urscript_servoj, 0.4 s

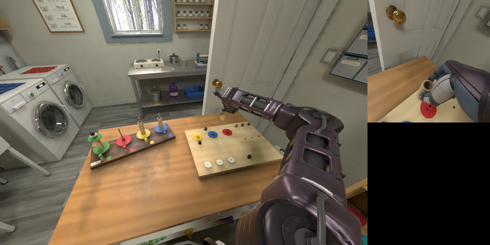R joints 94 81 -98 89 50 -73 108, 487 -550 150, 34 2 -94, 8 -100 0, 11, tips 13 22 104, 13 53 105, 6 37 53, -8 34 48, -18 34 44. Torso joints 639. Base. Head -32 39. Camera 123 -49 551, 65 -41 -64, -53 -85 0
servoj([1.6440, 1.4147, -1.7122, 1.5512, 0.8773, -1.2794, 1.8800])
rq_move(221)
set_thumb([0.013, 0.022, 0.104])
set_index([0.013, 0.053, 0.105])
set_middle([0.006, 0.037, 0.053])
set_ring([-0.008, 0.034, 0.048])
set_little([-0.018, 0.034, 0.044])
set_torso([0.639])
set_base([0.000, 0.000, 0.0000])
set_head([-0.5619, 0.6866])

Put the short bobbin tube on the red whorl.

servoj([1.6223, 1.2833, -1.6617, 1.7081, 0.8607, -1.3933, 1.9804])
rq_move(255)
set_thumb([0.014, 0.037, 0.100])
set_index([0.015, 0.039, 0.100])
set_middle([0.006, 0.038, 0.052])
set_ring([-0.009, 0.035, 0.047])
set_little([-0.018, 0.035, 0.043])
set_base([0.000, 0.000, -0.0002])
set_head([-0.5605, 0.6866])
